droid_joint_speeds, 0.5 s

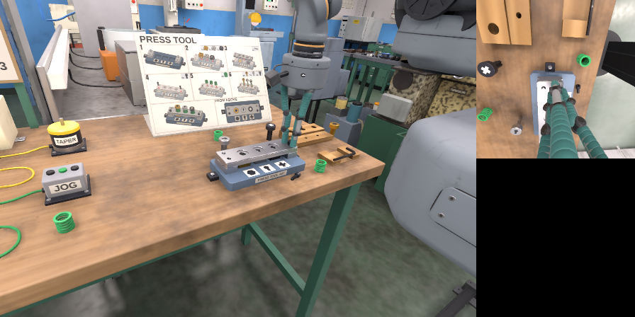R joints -9 17 35 136 -3 10 34, 477 -13 68, 0 0 -100, -70 -72 0, 14. Torso joints 844. Camera 49 396 335, 74 -45 -50, -48 -87 7

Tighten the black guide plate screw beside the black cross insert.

[0.00, 0.00, 0.00, 0.00, 0.01, 0.00, -0.01, 1.00, 0.000]
